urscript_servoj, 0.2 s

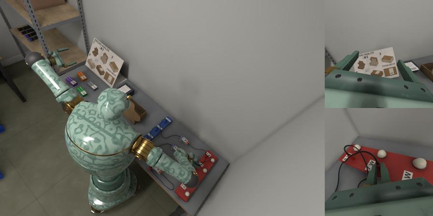R joints 18 75 -61 105 33 -96 -21, 336 -587 60, 28 -77 -57, -94 -35 0, 11. L joints -4 125 -62 87 51 91 169, 391 632 404, 95 -29 -7, -30 -86 -41, 110. Torso joints 388. Base. Camera -329 -389 1394, 58 18 -80, 49 -85 17
servoj([0.3211, 1.3051, -1.0670, 1.8281, 0.5749, -1.6805, -0.3663]) # right
rq_move(229) # right
servoj([-0.0737, 2.1752, -1.0798, 1.5209, 0.8835, 1.5919, 2.9422]) # left
rq_move(0) # left
set_torso([0.388])
set_base([0.000, 0.000, 0.0000])

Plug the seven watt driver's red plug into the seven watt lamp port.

servoj([0.3194, 1.2803, -1.0741, 1.7908, 0.5517, -1.6539, -0.3734]) # right
rq_move(254) # right
servoj([-0.0746, 2.1796, -1.0767, 1.5272, 0.8878, 1.5868, 2.9414]) # left
set_base([0.000, 0.000, 0.0002])
